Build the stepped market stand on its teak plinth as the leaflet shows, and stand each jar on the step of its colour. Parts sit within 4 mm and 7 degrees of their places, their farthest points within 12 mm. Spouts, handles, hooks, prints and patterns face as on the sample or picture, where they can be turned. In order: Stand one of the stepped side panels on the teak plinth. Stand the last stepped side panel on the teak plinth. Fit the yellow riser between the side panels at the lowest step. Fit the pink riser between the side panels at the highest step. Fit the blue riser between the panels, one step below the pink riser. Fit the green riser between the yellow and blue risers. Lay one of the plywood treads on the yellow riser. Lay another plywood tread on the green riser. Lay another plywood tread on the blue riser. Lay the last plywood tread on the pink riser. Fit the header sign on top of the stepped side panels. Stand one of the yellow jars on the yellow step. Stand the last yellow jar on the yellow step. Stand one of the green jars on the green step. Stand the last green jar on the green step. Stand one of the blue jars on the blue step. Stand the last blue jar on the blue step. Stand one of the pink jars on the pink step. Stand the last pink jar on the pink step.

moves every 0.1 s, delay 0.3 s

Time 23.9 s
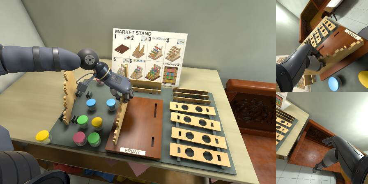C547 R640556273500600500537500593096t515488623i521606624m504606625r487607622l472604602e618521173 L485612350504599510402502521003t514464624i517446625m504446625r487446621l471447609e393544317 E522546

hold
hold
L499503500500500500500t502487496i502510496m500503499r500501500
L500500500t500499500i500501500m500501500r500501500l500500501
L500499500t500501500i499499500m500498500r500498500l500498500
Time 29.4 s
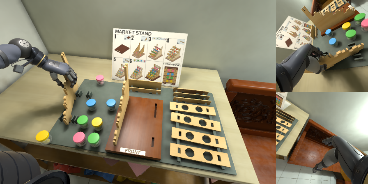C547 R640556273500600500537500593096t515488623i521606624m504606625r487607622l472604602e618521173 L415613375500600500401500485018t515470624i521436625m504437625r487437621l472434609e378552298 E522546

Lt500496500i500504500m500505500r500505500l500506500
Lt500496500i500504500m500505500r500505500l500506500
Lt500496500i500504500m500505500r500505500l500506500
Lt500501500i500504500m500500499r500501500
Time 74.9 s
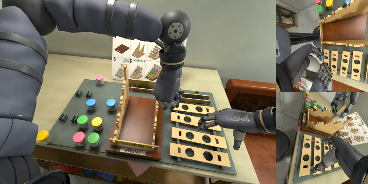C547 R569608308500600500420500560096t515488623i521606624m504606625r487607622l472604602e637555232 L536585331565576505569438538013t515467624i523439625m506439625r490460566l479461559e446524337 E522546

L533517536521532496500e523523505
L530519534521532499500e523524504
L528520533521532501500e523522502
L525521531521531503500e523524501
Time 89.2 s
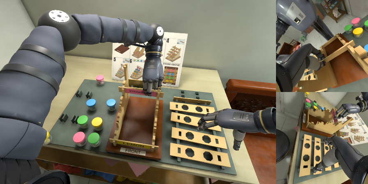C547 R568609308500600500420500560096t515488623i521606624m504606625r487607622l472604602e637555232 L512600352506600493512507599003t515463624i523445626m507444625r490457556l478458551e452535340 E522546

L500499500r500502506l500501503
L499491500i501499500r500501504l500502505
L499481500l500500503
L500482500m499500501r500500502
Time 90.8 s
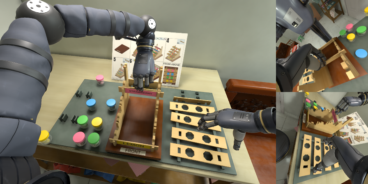C547 R569609308500600500420500560096t515488623i521606624m504606625r487607622l472604602e638555232 L500594354505600499514500599000t516460625i524448626m506449626r490460566l479461559e442529338 E522546

L500506500t501489496i499506498m500505497l501500497
L499506500t500497499i499502499m500502499r500500497l501500497
L500506500r500500497l500500498
L501506500r500500497l500500498
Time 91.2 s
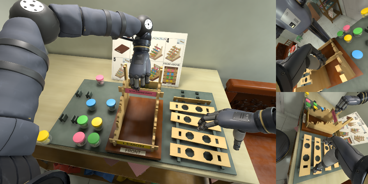C547 R568609308500600500420500560096t515488623i521606624m504606625r487607622l472604602e637555232 L499595354504600499515500599000t515457624i524450625m507450625r490460564l479460558e441529338 E522546

L502506501t501492497i499504499m499503499r500499498l500499499
L502506501t501484494i498508497m499506498l500499499
Lt502480492i497510496m499507497r499499498l500499498
L501506501r499499497
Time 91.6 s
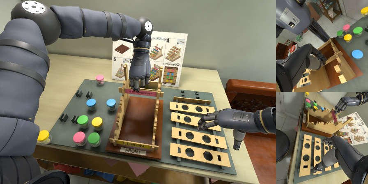C547 R569609308500600500420500560096t515488623i521606624m504606625r487607622l472604602e638555233 L500596354504600500515500599000t515458624i523449625m506451623r491460561l479460555e442530339 E522546

Ll500499498
Lr500499498l500499498
Lt501487495i498509497m500505498
L501500501t501490496i499506498m500503499r500499500l501500500
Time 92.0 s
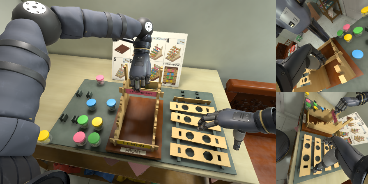C547 R569609308500600500420500560096t515488623i521606624m504606625r487607622l472604602e638555233 L500597354504600500515500599000t515456624i523450625m505452623r490458558l478459552e442530339 E522546

L501491500t500500499i501498500m501495501r500502503l501502503
L506482495501503500500t500509500i501491500m501489501r500502507l501502506
L511476488502508500500t500510501i501489501m500488501r500501505l500501504
L518480481504516501500i500492500r500500503l500500502
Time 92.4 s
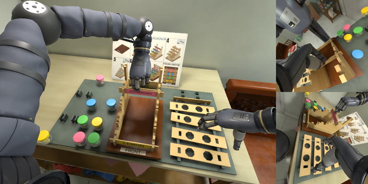C547 R568609307500600500420500560096t515488623i521606624m504606625r487607622l472604602e637555232 L500595354504600499515500599000t515457624i523449626m506451624r490458558l479459553e442529338 E522546

L525490478507524501500r500500502l500500502e527484496
L528498480508529500500t500502500r500500502e532487496
L528503482508532499500r500500502e531491496
L527506485507533498500r500500502l500500501e530495496
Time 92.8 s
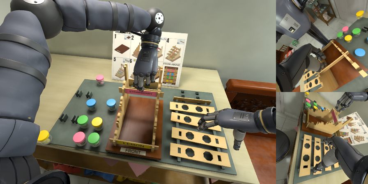C547 R569609308500600500420500560096t515488623i521606624m504606625r487607622l472604602e637555232 L509588347504600507542492591013t515467625i524439626m506439625r490460564l478460558e449523337 E522546

L527508488507533497500e528496495
L527510492506533496500
L527511495505534496500
L526512499504534497500
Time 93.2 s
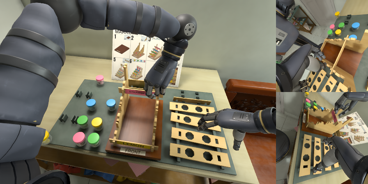C547 R569609308500600500420500560096t515488623i521606624m504606625r487607622l472604602e637555232 L519590341511599513575483564014t515468624i524439626m506439625r490460566l478461559e462521335 E522546

L525512501504534497500
L525512504503534497500
L525512507502534498500
L524513510502534499500e515505497
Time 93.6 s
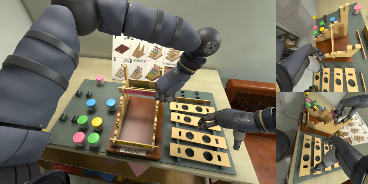C547 R568609308500600500420500560096t515488623i521606624m504606625r487607622l472604602e637555232 L531595340522597511596476518014t515468624i524439626m506439625r490460566l478460559e471522334 E522546

L524514511502534500500e514505497
L523513513502534501500e512506498
L522513515503534502500
L521514517504534502500
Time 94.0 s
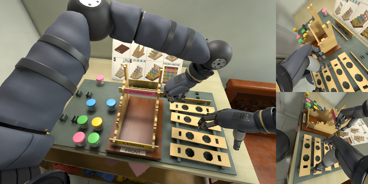C547 R568609307500600500420500560096t515488623i521606624m504606625r487607622l472604602e637555232 L542600344526596501592475468014t515468624i524439626m506439625r490460566l478460559e478525333 E522546

L521514518504534503500
L520514519505534503500
L520514520506534503500
L519515521507533502500
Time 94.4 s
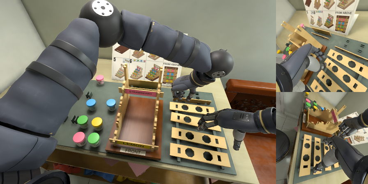C547 R569609308500600500420500560096t515488623i521606624m504606625r487607622l472604602e637555232 L552606351521598493565481426014t515468624i524439626m506439625r490460566l478460559e482529332 E522546

L517516523508533501500
L516519525508532500500e494521508
L516521527508530500500e493524508
L514525526507523499500e497529507
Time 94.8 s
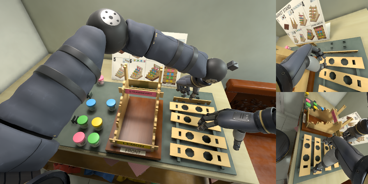C547 R568609308500600500420500560096t515488623i521606624m504606625r487607622l472604602e637555232 L560613360513599494521491403014t515468624i524439626m506439625r490460566l478460559e483533333 E522546

L511527523505514499500e499533505
L507526516502506499500e500528502
L503521508
L500513502
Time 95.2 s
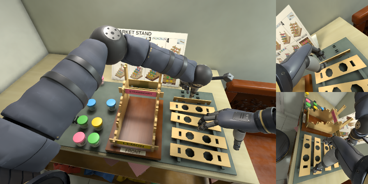C547 R569609307500600500420500560096t515488623i521606624m504606625r487607622l472604602e637555232 L566625371511599499485501401014t515468624i524439626m506439625r490460566l478460559e482545336 E522546

hold
hold
hold
L499501500
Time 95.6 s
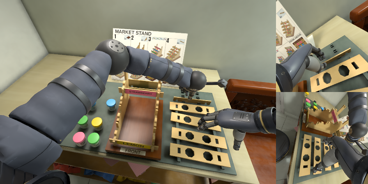C547 R569609308500600500420500560096t515488623i521606624m504606625r487607622l472604602e637555232 L567629373512599499485501401014t515468624i524439626m506439625r490460566l478460559e483550336 E522546

L498503500
L498507500500501499500
L499510500
L500509500500500500500
L500507500
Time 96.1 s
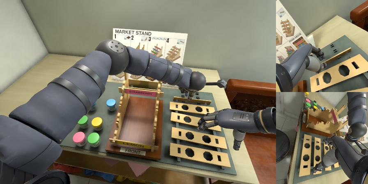C547 R568609308500600500420500560096t515488623i521606624m504606625r487607622l472604602e637555232 L566631373513599499485501401014t515468624i524439626m506439625r490460566l478460559e482551336 E522546

hold
hold
L500500500
hold
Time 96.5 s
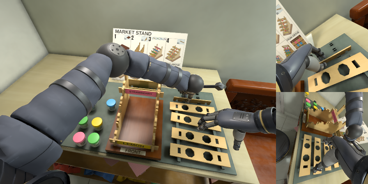C547 R568609308500600500420500560096t515488623i521606624m504606625r487607622l472604602e637555232 L566634373512599499485501401014t515468624i524439626m506439625r490460566l478460559e483553336 E522546

Lt500496500i500505500m500504500
L500500499t500495500m500505500
L500501499t500495500i500506500m500505500
Lt500496500i500506500m500505500
Lt500496500i500506500m500505500
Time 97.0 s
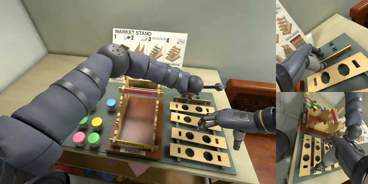C547 R568609308500600500420500560096t515488623i521606624m504606625r487607622l472604602e637555232 L566634372513599499485501401008t515465624i524442626m506442625r490460566l478460559e483553336 E522546

Lt500499500i500502499m500505500
Lt500496498i499504498m500501499r500500499
Lt501490496i498506497m500503497r500500497l501500499
Lt501484494i498507497m500505496l501500497
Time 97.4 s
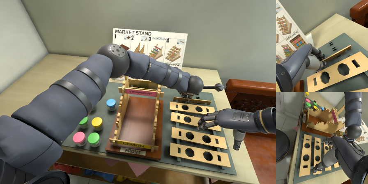C547 R569609308500600500420500560096t515488623i521606624m504606625r487607622l472604602e637555232 L566634372513599499485501401001t515463625i524446626m506447626r490460566l478460559e483553336 E522546

L500499499i498507497r500500497
L499492499t501486495r500500497l501500498
L499483499i498508497r500500497l500500498
L496473493r500500497l500500498
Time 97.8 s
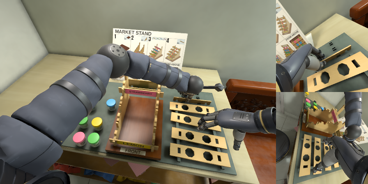C547 R568609307500600500420500560096t515488623i521606624m504606625r487607622l472604602e637555232 L566634372513599499485501401000t515461624i524447625m506446625r490460563l479460557e483553336 E522546

L492467484
L486462475r500499497l500499498
L482462467500498500500
L480464465497490501500
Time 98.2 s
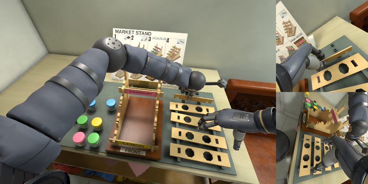C547 R568609307500600500420500560096t515488623i521606624m504606625r487607622l472604602e637555232 L564624369513599499485501401000t515461624i524447625m507446625r490460560l479460554e479546337 E522546

L480468466494481501500t502487495r500499498l500499498
L481475471493474500500
L483480475492470500500
L485483478492468499500r499499499
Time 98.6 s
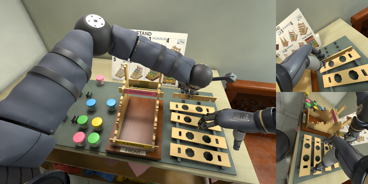C547 R569609308500600500420500560096t515488623i521606624m504606625r487607622l472604602e638555232 L557608355513599498499498400000t515461624i524447625m507446625r490459557l478459552e474534337 E522546

L485484480492468498500
L485485480493468497500
L484486480494467497500
L484487480495467497500e500494498
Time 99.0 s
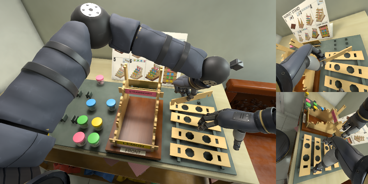C547 R568609308500600500420500560096t515488623i521606624m504606625r487607622l472604602e637555232 L550600345517598494542487410000t515461624i524447625m507446625r490458556l478458551e475530335 E522546

L484487480496467497500e499493498
L484488480497467497500e498495499
L484489481498466497500e496494499
L483490481498466497500
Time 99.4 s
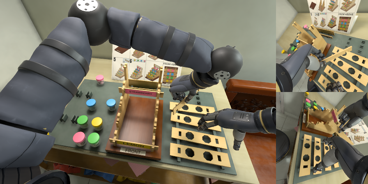C547 R568609308500600500420500560096t515488623i521606624m504606625r487607622l472604602e637555232 L542594335526597499581478446000t515461624i524447625m507446625r490458556l478458551e475527335 E522546

L482490481499467498500
L482491482499467500500
L481492482499467501500
L480493483499467501500
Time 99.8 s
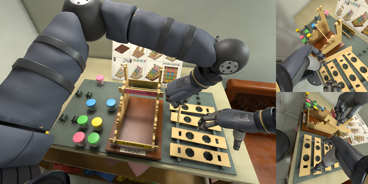C547 R568609308500600500420500560096t515488623i521606624m504606625r487607622l472604602e637555232 L536590328528596509595474485000t515461624i524447625m507446625r490458556l478458551e472524334 E522546

L480494484499467502500
L478497486499467503500
L477500489498467503500
L476503492497467503500e478499504
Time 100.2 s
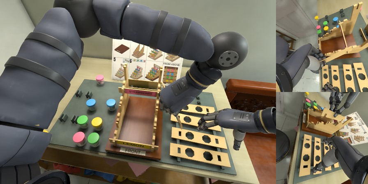C547 R569609308500600500420500560096t515488623i521606624m504606625r487607622l472604602e637555232 L526586321517596521589476538000t515461624i524447625m507446625r490458556l478458551e469522335 E522546

L475507495496467504500e475501504
L475513499496468504500
L477517503495469503500
L480522508494470503500
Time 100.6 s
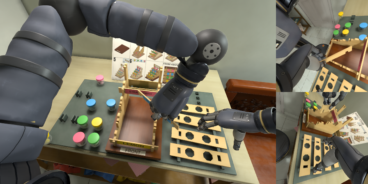C547 R569609308500600500420500560096t515488623i521606624m504606625r487607622l472604602e637555232 L515589317501598522562483577000t515461624i524447625m507446625r490458556l478458551e460522336 E522546

L483526510494472502500
L487529510496478501500
L491529509497486501500
L496524505499493500500
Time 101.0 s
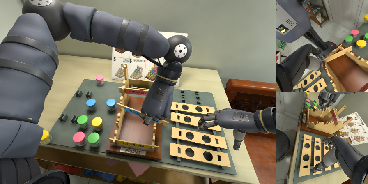C547 R569609307500600500420500560096t515488623i521606624m504606625r487607622l472604602e637555232 L507597320491599513528490596000t515461624i524447625m507446625r490458556l478458551e447529339 E522546

L499517502500498500500
L500509500
hold
hold
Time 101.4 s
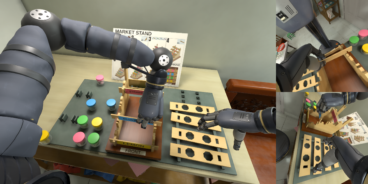C547 R569609307500600500420500560096t515488623i521606624m504606625r487607622l472604602e637555232 L505607322488599509515493599000t515461624i524447625m507446625r490458556l478458551e444535340 E522546

hold
L501493502499500500500
L502487505498499501500
L504481511497498502500
L505479517495498503500
